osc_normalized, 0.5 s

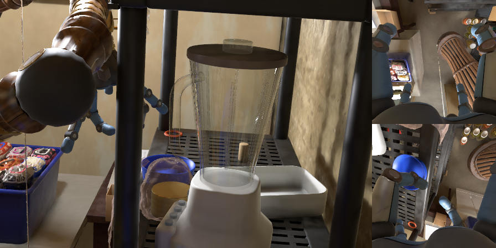R 472 -388 95, 13 -25 -96, -15 95 -26, 42, tips 0 -31 163, 146 0 158, 0 31 163, -146 0 158. L 585 -64 139, 0 0 -100, 0 -100 0, 195, tips 0 110 179, 110 0 179, 0 -110 179, -110 0 179. Camera -194 -1300 462, 66 70 -29, 74 -67 6

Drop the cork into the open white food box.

[0.172, -0.059, -0.024, -0.070, 0.024, 0.044, 0.57, 0.000, 0.000, 0.000, 0.000, 0.000, 0.000, 0.000, 0.000, 0.000, 0.000, 0.000, 0.000, -0.004, 0.002, 0.002, 0.000, 0.000, 0.000, -1.00, 0.000, 0.000, 0.000, 0.000, 0.000, 0.000, 0.000, 0.000, 0.000, 0.000, 0.000, 0.000]
